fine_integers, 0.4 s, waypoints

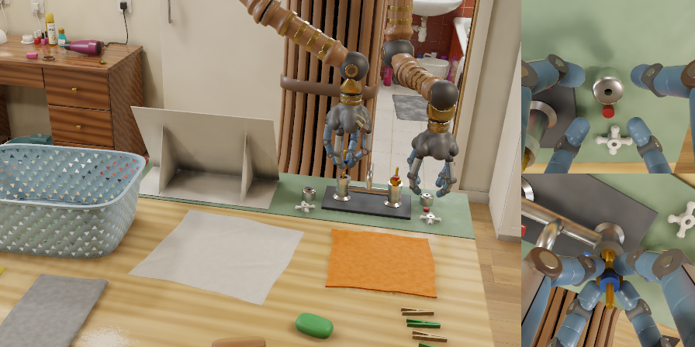R 519 191 133, 0 0 -100, -21 -98 0, 23, tips 0 -19 178, 20 0 179, 0 24 179, -22 1 178. L 445 433 61, 0 0 -100, -78 63 0, 68, tips 0 44 179, 44 0 179, 0 -44 179, -44 0 179. Base. Camera 2168 461 899, -85 -27 -44, -32 95 2
51946,19064,13284,-31240,3266,15,2254,0,-1859,17764,2040,23,17873,18,2355,17879,-2219,76,17843,44510,43251,6140,13533,-28308,-34,6811,0,4401,17868,4446,-13,17854,-45,-4370,17904,-4364,-2,17884,0,0,0

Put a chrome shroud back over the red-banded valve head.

52092,19250,12869,-31239,3294,12,805,200,-84,16751,-230,414,16498,118,-545,16179,262,-153,16372,44598,43271,5347,13497,-28343,-39,5882,0,3901,17868,4046,-13,17854,-45,-3860,17904,-3864,-2,17884,-1,8,-1
